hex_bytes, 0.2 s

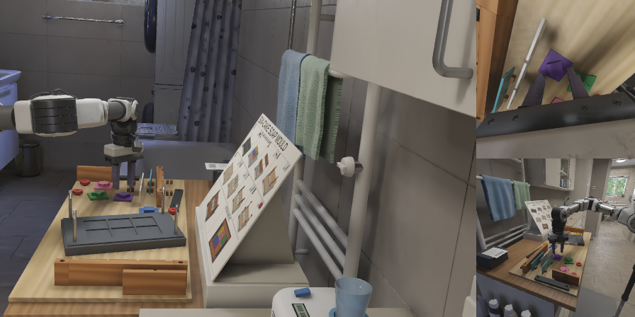R -307 491 1518, -1 100 1, -65 0 -76, 42. Camera 552, 2 25 97, 100 -7 0

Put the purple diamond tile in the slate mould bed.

80C80383A8008008009F0
